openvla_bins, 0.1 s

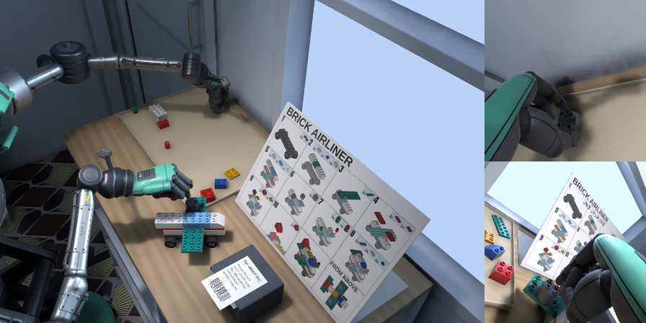R -133 78 1053, 57 55 61, 79 -57 -22, 0, tips 21 44 80, 17 48 125, 6 44 75, -10 40 66, -22 39 60. L -74 -177 1437, 0 72 69, -53 58 -61, 15, tips 15 -25 124, 16 -67 125, 7 -43 69, -10 -40 61, -21 -39 55. Base. Camera 1717, 0 -72 -69

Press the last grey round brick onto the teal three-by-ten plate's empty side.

128 128 128 128 128 128 0 128 128 128 128 128 128 128 128 128 128 128 128 128 128 128 128 128 128 128 128 128 0 128 128 128 128 128 128 128 128 128 128 128 128 128 128 127 128 128 128
